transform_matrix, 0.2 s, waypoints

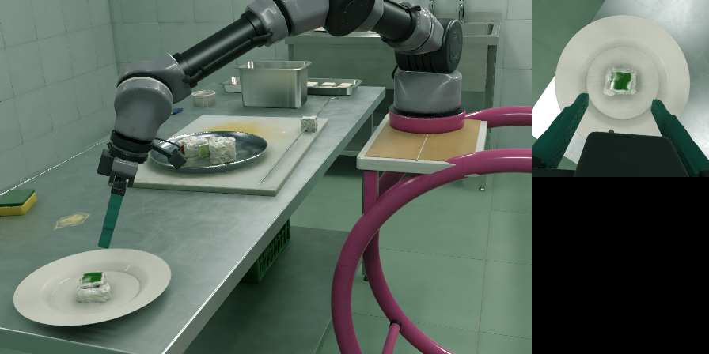R 666 613 987, 32 17 -93, 47 -88 -1, 80. Camera 46 1457 1436, 34 -88 -34, -94 -34 -5
matrix: 0.825 0.469 0.316 0.666 0.435 -0.883 0.175 0.613 0.361 -0.006 -0.932 0.987; gripper: 0.080

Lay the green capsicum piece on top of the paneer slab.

matrix: 0.827 0.465 0.317 0.663 0.433 -0.886 0.169 0.611 0.359 -0.002 -0.933 0.998
